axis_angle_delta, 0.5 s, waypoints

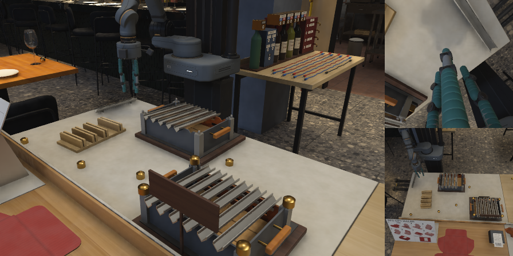R 366 -48 113, 2 1 -100, -1 -100 -1, 49. Base. Camera 1200 1071 544, -67 -61 -41, -67 74 0

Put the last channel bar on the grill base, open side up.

position: -0.8 -11.4 -4.7; rotation: -0.41 0.40 -0.82 1.2
base: 0.0 0.0 0.0
